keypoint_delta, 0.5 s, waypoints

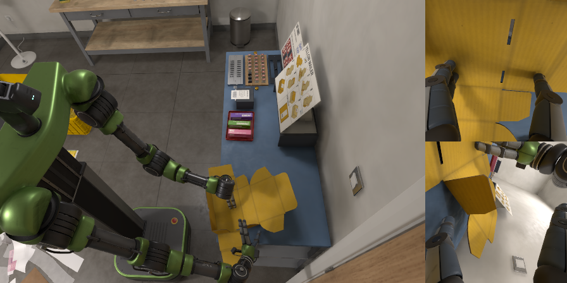R 71 1261 348, 20 0 98, -44 -89 9, 126, tips 0 -83 142, 12 100 132, -12 103 128. L -27 1338 548, 12 99 1, -15 1 99, 126, tips 0 76 145, 12 -76 146, -12 -74 146. Base. Camera 2155, -7 83 55, 100 9 0

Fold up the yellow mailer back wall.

R499505527i500505495m500500501 L500507498499497497497503511t500497501i500504502m500499500 B500500500
